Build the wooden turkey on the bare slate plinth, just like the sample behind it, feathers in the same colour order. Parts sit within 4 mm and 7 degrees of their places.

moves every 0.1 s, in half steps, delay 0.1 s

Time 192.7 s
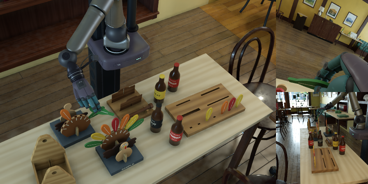C546 R468772487538589473530461413002t516538624i524555625m507555625r490543556l478542551e481694589

R356554484527484497500
R359560487528482501500
R362564490530480503500e412602405
R363570491528480504500e408614413
R367576493527482506500
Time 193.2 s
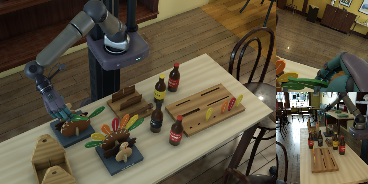C546 R437784485541591497542478412002t515538624i524555625m506555625r490543556l478542551e462713565

R373580496524482508500
R380586501521484508500
R388592507517486509500
R409594515512490508500
R434590522
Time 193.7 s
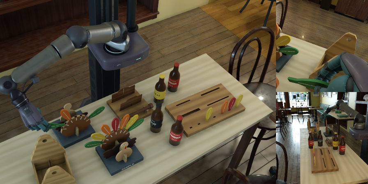C546 R414802485535593514552493415002t515538624i524555625m506555625r490543556l478542551e443738556

R467572527
R493552525
R506528519
hold
hold
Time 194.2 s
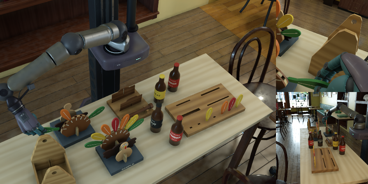C546 R410812489534593516553495415002t515538624i524555625m506555625r490543556l478542551e440742556

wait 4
R503498503
R504498504
hold
hold
hold
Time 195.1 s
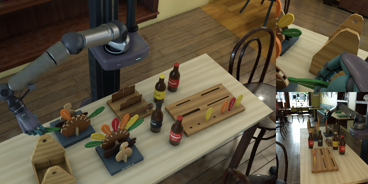C546 R411812489534593516553495415002t515538624i524555625m506555625r490543556l478542551e441742556

R505496506498498504500
R510492508495498507500
R514490509495498510500
R512488511494498511500
R512488511494498511500
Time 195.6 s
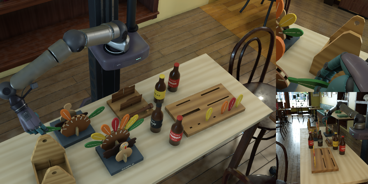C546 R412811490530594514554495416002t515538624i524555625m506555625r490543556l478542551e444737556

R512490511492498510500t502511496i499494498e527470500
R511496509495498507500
R510500505
R507506502
R506508500
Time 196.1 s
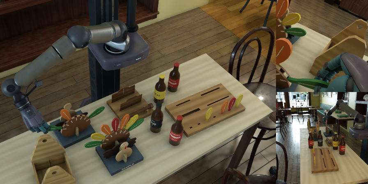C546 R414811491526596511555495417002t515538624i524555625m506555625r490543556l478542551e448733556

R507508502
R508508503
R514506509
R519508515
R526512520
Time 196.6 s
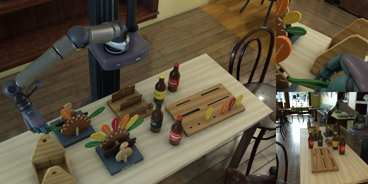C546 R415813491526596511555495416002t515538624i524554625m506555625r490543556l478542551e449732556

R526512520
R520510517
hold
hold
hold
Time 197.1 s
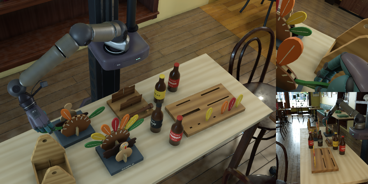C546 R418814494525596511555495416002t514538624i524554625m506555625r490543556l478542551e451730557

hold
R496496498
R489492494
R489490494
hold
hold
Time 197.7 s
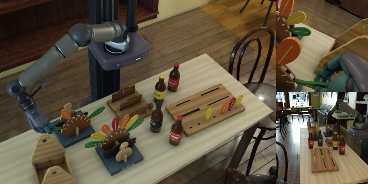C546 R417813493526596512555495417002t515538624i524554625m506555625r490543556l478542551e450731556

hold
hold
R501496504500502503500
R505492506500504506500
R508490509500504508500
R508488509500504508500
